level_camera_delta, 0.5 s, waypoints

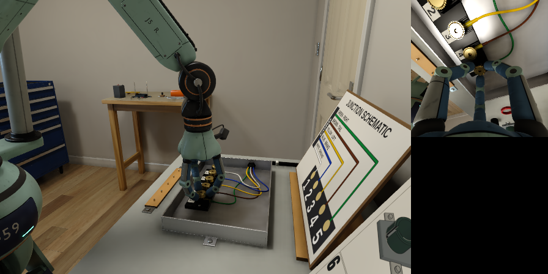R -19 305 535, 1 100 0, 32 0 -95, 23, tips 0 -19 147, 18 8 147, -17 11 147. Base. Camera 343, -1 31 95, 100 3 0

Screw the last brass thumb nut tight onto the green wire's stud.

R506487498499481498501t500499500i500502500m499498500
